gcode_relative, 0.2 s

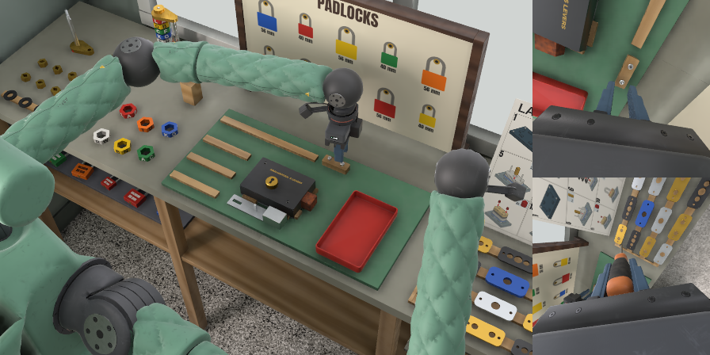R 570 -698 281, 44 0 -90, -75 -55 -36, 29. L 740 -341 77, 0 -1 -100, 98 20 0, 24. Camera -283 -877 1361, 52 39 -76, 54 -84 -6

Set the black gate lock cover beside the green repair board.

T1 G91 G1 X0.0 Y0.0 Z0.0 A0.0 B0.0 C0.0 S0.9
T2 G91 G1 X-19.0 Y13.1 Z13.5 A0.1 B0.0 C-12.5 S30.3
